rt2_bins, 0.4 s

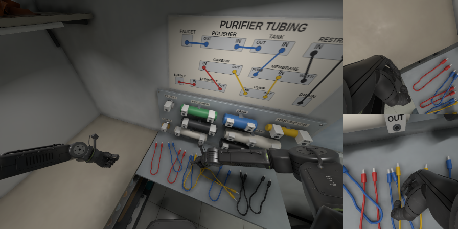R 435 -127 63, 0 71 -70, 44 -63 -64, 15, tips 14 20 90, 14 58 92, 5 37 62, -8 34 55, -18 33 50. L 418 280 153, 8 -92 -39, -15 -40 90, 15, tips 14 -20 91, 14 -58 91, 5 -37 62, -9 -33 56, -18 -33 50. Base. Head 0 44. Camera 135 0 746, 72 0 -69, 0 -100 0

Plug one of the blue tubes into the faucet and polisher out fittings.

0 183 175 112 62 88 135 208 128 128 128 128 128 128 128 128 128 128 128 128 128 128 128 128 128 128 128 128 128 208 128 128 128 128 128 128 128 128 128 128 128 128 128 128 128 128 128 128 128 128
